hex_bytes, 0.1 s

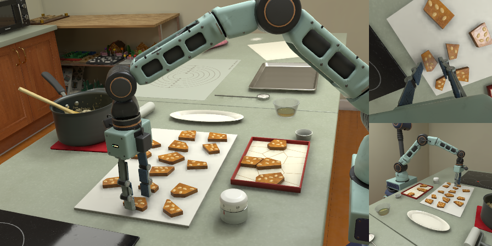R -155 536 837, 0 100 0, 52 0 85, 51. Base. Camera 574, -3 39 92, 100 8 0

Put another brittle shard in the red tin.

8007FF8057FE7FF7E3BE5800800800
